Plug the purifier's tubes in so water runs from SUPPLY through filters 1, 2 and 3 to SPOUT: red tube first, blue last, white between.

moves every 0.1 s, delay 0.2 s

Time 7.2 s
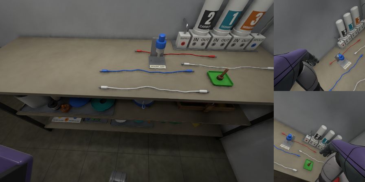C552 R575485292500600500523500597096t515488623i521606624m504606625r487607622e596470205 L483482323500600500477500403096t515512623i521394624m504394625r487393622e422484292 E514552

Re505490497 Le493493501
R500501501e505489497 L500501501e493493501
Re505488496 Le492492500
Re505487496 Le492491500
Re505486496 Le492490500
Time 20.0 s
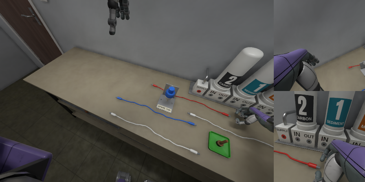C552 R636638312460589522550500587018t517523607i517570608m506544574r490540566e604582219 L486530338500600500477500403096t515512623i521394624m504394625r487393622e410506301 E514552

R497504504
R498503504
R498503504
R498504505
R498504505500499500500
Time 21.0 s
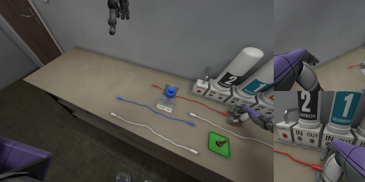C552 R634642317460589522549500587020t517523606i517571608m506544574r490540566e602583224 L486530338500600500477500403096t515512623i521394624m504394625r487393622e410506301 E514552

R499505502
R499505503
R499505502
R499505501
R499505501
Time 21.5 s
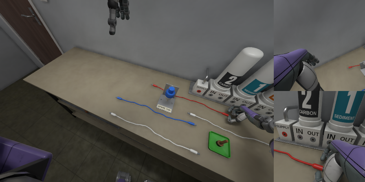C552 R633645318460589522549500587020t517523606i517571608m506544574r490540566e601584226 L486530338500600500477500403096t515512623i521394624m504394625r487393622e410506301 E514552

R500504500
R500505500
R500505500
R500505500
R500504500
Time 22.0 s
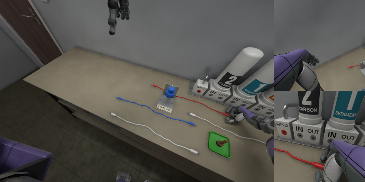C552 R633647318460589522549500587020t517523606i517571608m506544574r490540566e600585228 L486530338500600500477500403096t515512623i521394624m504394625r487393622e410506301 E514552

R500504500
R500504500
R500505500m500500501
R500500500
hold
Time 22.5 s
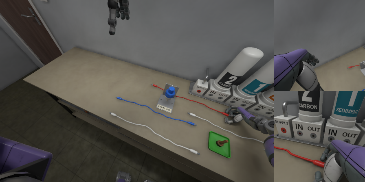C552 R633649318460589522549500587020t517522606i517571607m506544573r490540566e600585229 L486530338500600500477500403096t515512623i521394624m504394625r487393622e410506301 E514552

hold
hold
hold
Rm501500501
hold
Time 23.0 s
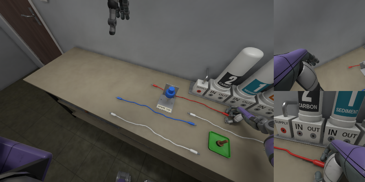C552 R633649318460589522549500587020t517522606i517571608m506544574r490540566e600585229 L486530338500600500477500403096t515512623i521394624m504394625r487393622e410506301 E514552

Rt500503500i500497500
R500500502500502500500t500502500i500498500m499500500r500500499
R501499505500503500500t500507498i501494498m499500497r500500497
R501500504t501512496i502489495
R500501502500501500500t501514495i502487494m500500497r500500497
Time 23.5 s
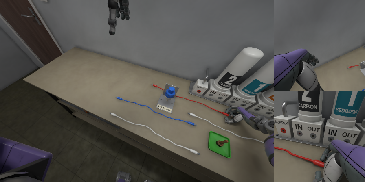C552 R633649319461589523550500586017t517524606i517569607m506544574r490540566e600585229 L486530338500600500477500403096t515512623i521394624m504394625r487393622e410506301 E514552

Rt501510497i501491497m500500497r500500497
Rt499492502i498508504m500500502r500500503
Rt499489504i498510505m500500502
Rt500498502i500499502m500500503r500500502
Rt501509498i502488496m500500498r500501498
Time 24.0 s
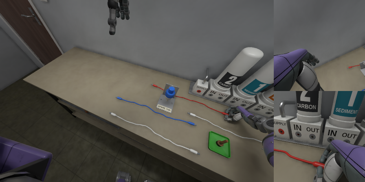C552 R633649319461589523551500586007t517531604i518563606m506543571r490540564e600585229 L486530338500600500477500403096t515512623i521394624m504394625r487393622e410506301 E514552

Rt502514495i503485494m500500497r500500497
Rt501512494i502488494m500500497r500500497
Rt501510496i501491496m500500497r500500497
Ri502490496m500500497r500500497
Rt501511495i502488495m500500497r500500497
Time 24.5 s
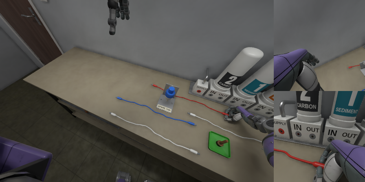C552 R633649319461589523551500586001t518535605i519558606m506543569r490540562e599585229 L486530338500600500477500403096t515512623i521394624m504394625r487393622e410506301 E514552

Rt501512494i502487493m500500497r500501497
Ri503486493m500500497
hold
Rt503514492m500501498r500501498
hold
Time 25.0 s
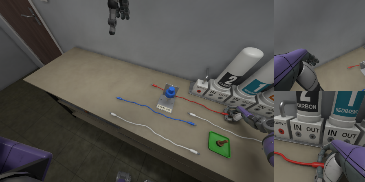C552 R633649320461589523551500586001t516535606i518558607m506543564r490541558e600585229 L486530338500600500477500403096t515512623i521394624m504394625r487393622e410506301 E514552

R500500500
R501494497500501500500
R503487493
R508479486501503500500
R511476479501504500500
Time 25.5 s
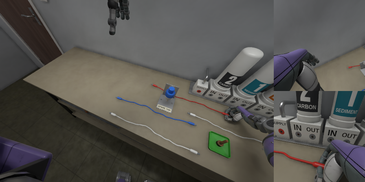C552 R633647318461589523552500585001t517535606i518558607m506544563r490542556e601585226 L486530338500600500477500403096t515512623i521394624m504394625r487393622e410506301 E514552

R515476470500504500500
R518481463500503500500
R520488459500503501500
R521495457500503501500
R521498456500504500500
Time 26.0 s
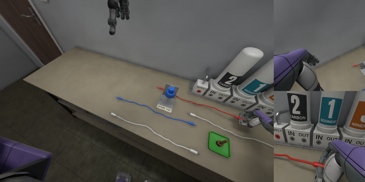C552 R642636302463589526558500582001t517535606i518558608m506544563r490542556e606579209 L486530338500600500477500403096t515512623i521394624m504394625r487393622e410506301 E514552

R520500455500504500500t503513493i503487491m500501499r500501499
R519500455500504500500
R518501455500504500500
R516506455500504500500
R515512456499504501500
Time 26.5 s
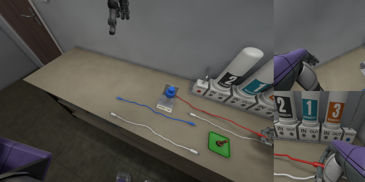C552 R652635281465589529563499577002t518535606i518558607m506545562r490543555e604576194 L486530338500600500477500403096t515512623i521394624m504394625r487393622e410506301 E514552

R511520466499503501500
R508527475500503500500
R505526485500503500500
R503521491500503500500
R501512496
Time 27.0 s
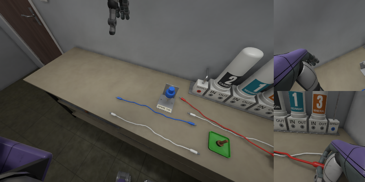C552 R658646262467589531568500573002t518535606i518558607m506545562r490543555e600580191 L486530338500600500477500403096t515512623i521394624m504394625r487393622e410506301 E514552

R500504499499501499500
hold
hold
hold
hold
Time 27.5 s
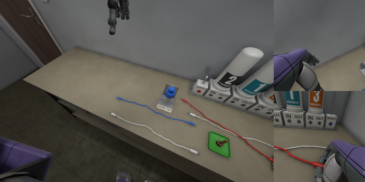C552 R659649261468589531570500572002t518535606i518558607m506545562r490543555e599581192 L486530338500600500477500403096t515512623i521394624m504394625r487393622e410506301 E514552

Rt501509496i502491495
Rt500502499i500498499
Rt500499500i500501500
Rt500498500i500501500
Rt500498500i500502500
R500501500t500497501i500502500
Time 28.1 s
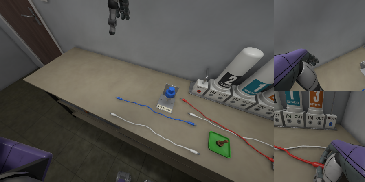C552 R659649261468589531570500572004t518533606i518559608m506545562r490543555e599581192 L486530338500600500477500403096t515512623i521394624m504394625r487393622e410506301 E514552

Rt500493500i499508500m500499503r500499503
Rt499492501i499508500m500498507r500499505
Rt499494500m500499508r500499506
Rt499498500m500499507r500499505
R500498500m500500505r500499505
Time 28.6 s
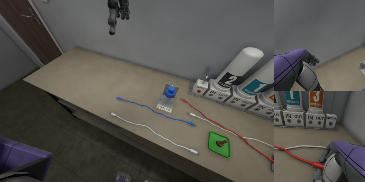C552 R659649261468589531570500572014t518526606i518567608m506544567r490542559e599581192 L486530338500600500477500403096t515512623i521394624m504394625r487393622e410506301 E514552

R500492500r500499504
R499486501t500501500m500500502r500499503
R494483505
R488482512
R479484520
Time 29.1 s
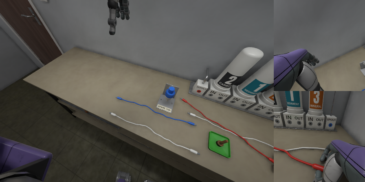C552 R658644262468589531570500571015t517525606i517568608m506543574r490540566e599579188 L486530338500600500477500403096t515512623i521394624m504394625r487393622e410506301 E514552

R472487526501501501500
R467489531e501494493
R464490534e502496497
R464491534500500500500e500502503
R464493534
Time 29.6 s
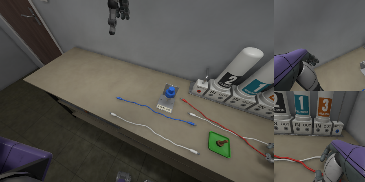C552 R643637276468589532570500571015t517526606i517568608m506543574r490540566e600576184 L486530338500600500477500403096t515512623i521394624m504394625r487393622e410506301 E514552

R463493535
R463495535500501500500
R464496535
R463497536
R463497535500501501500
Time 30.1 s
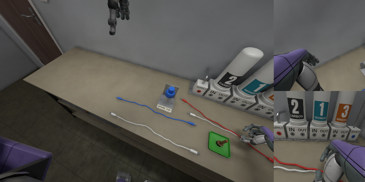C552 R623634294469589532571500570015t517526606i517568608m506543574r490540566e596584191 L486530338500600500477500403096t515512623i521394624m504394625r487393622e410506301 E514552

R463498534
R463498535
R464499535
R463500535
R463502534500501500500
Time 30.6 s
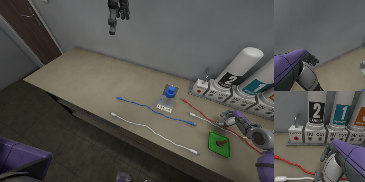C552 R605633311468589532572500570015t517526606i517568608m506543574r490540566e587595206 L486530338500600500477500403096t515512623i521394624m504394625r487393622e410506301 E514552

R462503535
R465504533
R468507531
R471509527
R479511519
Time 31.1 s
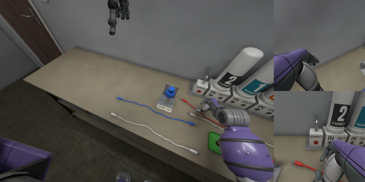C552 R586634329468589533572500569015t517526606i517568608m506543574r490540566e575602223 L486530338500600500477500403096t515512623i521394624m504394625r487393622e410506301 E514552

R487511512500501500500
R494508505
hold
hold
hold
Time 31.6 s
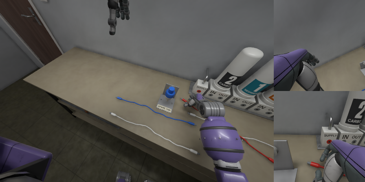C552 R577639337469589533573501568015t517526606i517568608m506543574r490540566e569603229 L486530338500600500477500403096t515512623i521394624m504394625r487393622e410506301 E514552

hold
R504508508501499500500t500499500i500501500
R507515516501498499500t499497500i499503500
R505518516
R501516511500499500500t500498500
R499514505
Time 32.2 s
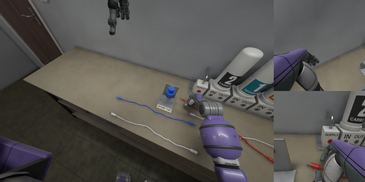C552 R579643341469589533572499570018t517524606i517570608m506543574r490540566e569602233 L486530338500600500477500403096t515512623i521394624m504394625r487393622e410506301 E514552

R499509502
R499506500
R500502500
hold
Rt500502500i500497500
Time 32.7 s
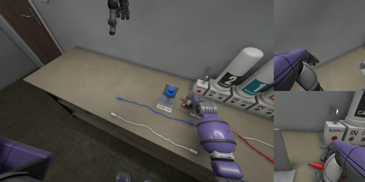C552 R579649343468589533571500570019t517523606i517571608m506543574r490540566e569602235 L486530338500600500477500403096t515512623i521394624m504394625r487393622e410506301 E514552

Rt501505500i501495500
Ri501495500
Rt500503500i500495500
Rt500502500i500495500
Ri501495500
Rt500502500i501495500
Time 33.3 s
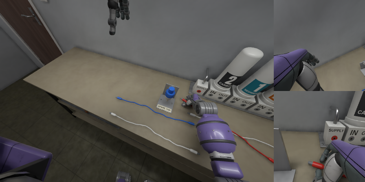C552 R579649343468589533571500570011t517528606i517565608m506543574r490540566e569602235 L486530338500600500477500403096t515512623i521394624m504394625r487393622e410506301 E514552

Rt500503500i501495500
Rt500504500i500495500
Rt500504500i500495500
Rt500504500i500495500
Rt501502499i501497498
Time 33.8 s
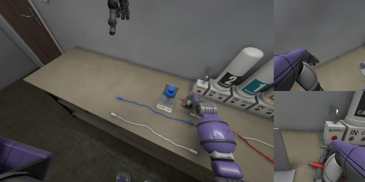C552 R579649343468589533571500570004t517532606i518558608m506543574r490540566e569602235 L486530338500600500477500403096t515512623i521394624m504394625r487393622e410506301 E514552

Rt501507496i502492495m500500498r500500498
Rt502512493i503488491m500500497r500500497
Rt501513493i502487492m500500497
Rt501514493i503485491m500500497r500500497
Rm500500497r500500497
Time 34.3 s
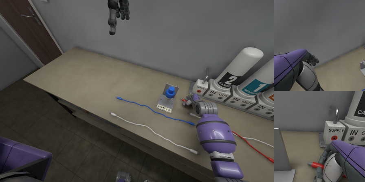C552 R579649343468589533571500570001t518534606i518557608m506543572r490540564e569602235 L486530338500600500477500403096t515512623i521394624m504394625r487393622e410506301 E514552

Rm500500497
Rt502514492m500500497r500500497
hold
Rm500500497r500501497
hold
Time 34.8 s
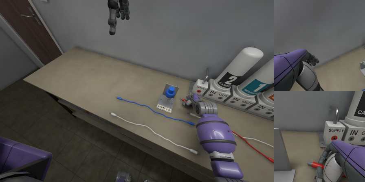C552 R579649343468589533571500570001t518534606i519556608m506543567r490540559e569602235 L486530338500600500477500403096t515512623i521394624m504394625r487393622e410506301 E514552

hold
R500498500500501501500t502517490i503482488m500501498r500501499
R500495500500503501500t504526482i506475479r500502499
R501493499499509504500t504528479i506473476m500501499
R502491498498515506500t505529478i507472475e493502502
R504489497498517507500e498500502
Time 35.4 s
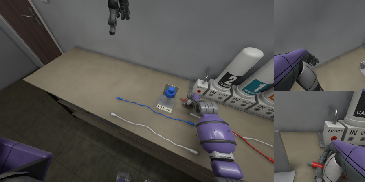C552 R579647343468589534574501567001t518534606i519556608m506544563r490543556e567603235 L486530338500600500477500403096t515512623i521394624m504394625r487393622e410506301 E514552

R505488497498517508500t504527481i507473477m500501499e502499502
R507489496498518508500t502523485i506475481r500500499e502499503
R508491495498517507500t502520487i506477483e499499504
R508491496498517507500t502521487i505477483e502498504
R509491496498517508500e503498506
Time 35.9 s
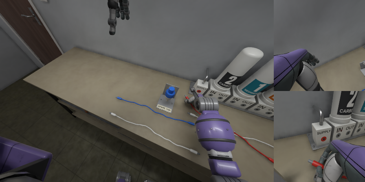C552 R582641341468585541591516538001t518535606i518557609m506545562r490543555e566603236 L486530338500600500477500403096t515512623i521394624m504394625r487393622e410506301 E514552

R511493496497518508500e503498507
R512494497498518508500e505496508
R512496498498517507500e504496509
R513498499498517507500e500496511
R512502501497517508500e503494513
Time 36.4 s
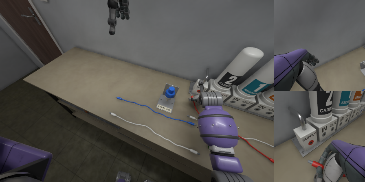C552 R588637340471582549595530507001t518534606i519556609m506545562r490543555e568601240 L486530338500600500477500403096t515512623i521394624m504394625r487393622e410506301 E514552

R511503504498517508500e504493515
R509505505498518507500e502493516
R506506506498517507500e503492517
R504505506498516507500e503492516
R503504504498513506500e502493513
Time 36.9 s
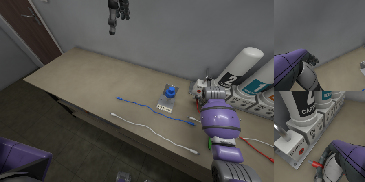C552 R593639341475581554588542478001t518534606i519556609m506545562r490543555e570597248 L486530338500600500477500403096t515512623i521394624m504394625r487393622e410506301 E514552

R501502502499508504500e501495508
hold
hold
hold
hold
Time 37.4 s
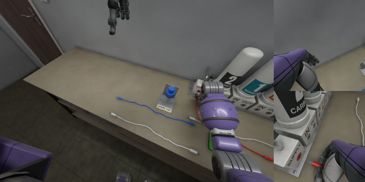C552 R594640343478580556580547464001t518534606i519556609m506545562r490543555e570595251 L486530338500600500477500403096t515512623i521394624m504394625r487393622e410506301 E514552

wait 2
R505499507496500501500
R509499513492500503500
R509498514t502523485i505477481
R506500510t503524484i506476480
R504499508
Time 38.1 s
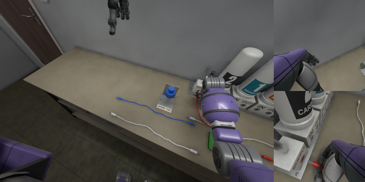C552 R597640347476583550579547461001t518535606i519556609m506545562r490543555e571590259 L486530338500600500477500403096t515512623i521394624m504394625r487393622e410506301 E514552

R503499507
R502500505
R502500505
R502499504t503525483i506474478
Rt504527480i507473475
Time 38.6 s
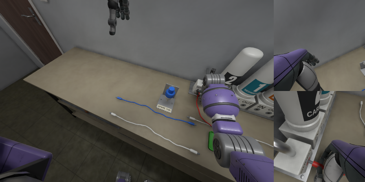C552 R598640350476583550579547461001t517535606i518556609m506545562r490543555e572588263 L486530338500600500477500403096t515512623i521394624m504394625r487393622e410506301 E514552

Rt505528479i507472474
hold
Rt506528480
hold
hold
hold
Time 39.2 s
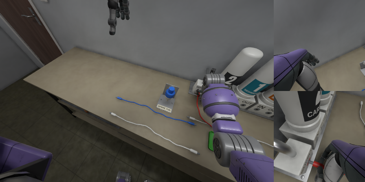C552 R599640350476583550579547461001t516536606i518557609m506545562r490543555e572588263 L486530338500600500477500403096t515512623i521394624m504394625r487393622e410506301 E514552

R499499499
R498499496
R498500495
R499499497
R499499499
hold
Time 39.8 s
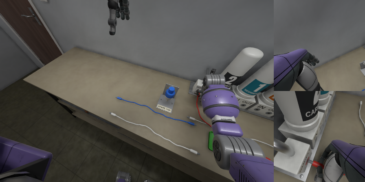C552 R598640349476583550579547461001t517536606i519557609m506545562r490543555e571589261 L486530338500600500477500403096t515512623i521394624m504394625r487393622e410506301 E514552

hold
R500500499
hold
Ri507471473
hold
R500500501
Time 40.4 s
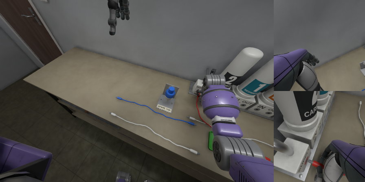C552 R598639348476583550579547461001t518536606i519557609m506545562r490543555e571589261 L486530338500600500477500403096t515512623i521394624m504394625r487393622e410506301 E514552

R500500502
R500500503
R501500504
R502499504
R502499504
R502499504
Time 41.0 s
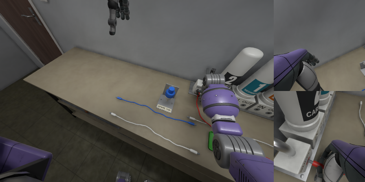C552 R598640350476583550579547461001t517536606i519557609m506545562r490543555e571588262 L486530338500600500477500403096t515512623i521394624m504394625r487393622e410506301 E514552

hold
hold
hold
hold
R501499503500500500500
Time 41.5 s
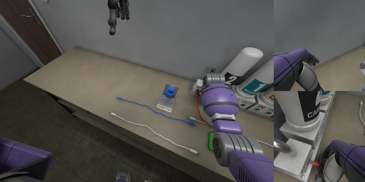C552 R599640350476583550579547460000t517536606i518558608m506545562r490543555e571588263 L486530338500600500477500403096t515512623i521394624m504394625r487393622e410506301 E514552

hold
R500500501
R498500497
R498502496
R499504496
R499503498
hold
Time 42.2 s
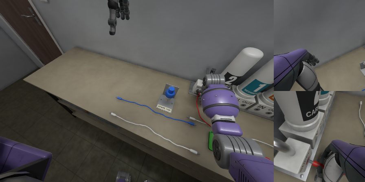C552 R598640349476583550579547461000t517536606i519558608m506545562r490543555e571589261 L486530338500600500477500403096t515512623i521394624m504394625r487393622e410506301 E514552

hold
Rt505527481i508470473
hold
hold
R501500501
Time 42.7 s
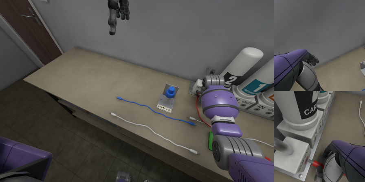C552 R598641348476583550579547461000t518536606i518557608m506545562r490543555e571589261 L486530338500600500477500403096t515512623i521394624m504394625r487393622e410506301 E514552

R501500502
R501500503
R501500504
R502499504
R502499504
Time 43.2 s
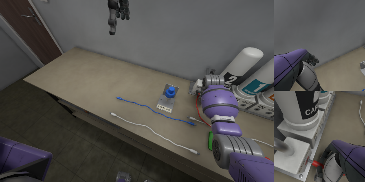C552 R598641349476583550579547461000t518536606i518558608m506545562r490543555e571588262 L486530338500600500477500403096t515512623i521394624m504394625r487393622e410506301 E514552

hold
hold
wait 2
R501499501501501500500
R502498501502502499500
R503497502503503499500
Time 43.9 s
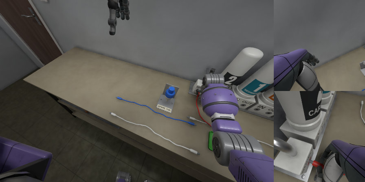C552 R598641351476583550579547461000t518536606i518557608m506545562r490543555e571588263 L486530338500600500477500403096t515512623i521394624m504394625r487393622e410506301 E514552

R503497502503503498500
R503497503504503498500
R503497505505503498500
R504497507506504497500
R504496508506505496500
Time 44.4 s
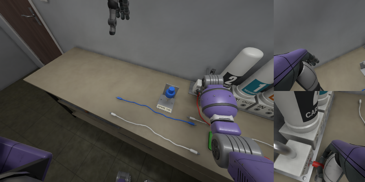C552 R599640351480581555578547459001t516536606i518558609m506545562r490543555e570589262 L486530338500600500477500403096t515512623i521394624m504394625r487393622e410506301 E514552

R503497508504504497500t505526481i508470471
R504496510503503498500
R503494511502503499500
R502494512501503500500t507525483
R505496511501500500500t508526480i508469476
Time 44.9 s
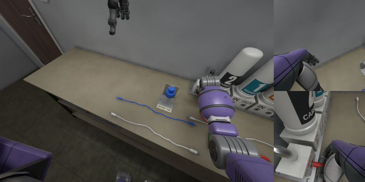C552 R600640353487578561577546457000t514537605i518559608m506545562r490543555e569589263 L486530338500600500477500403096t515512623i521394624m504394625r487393622e410506301 E514552

R508497510503497499500
R506496509502498499500
R503495508501501499500
R503494509
hold
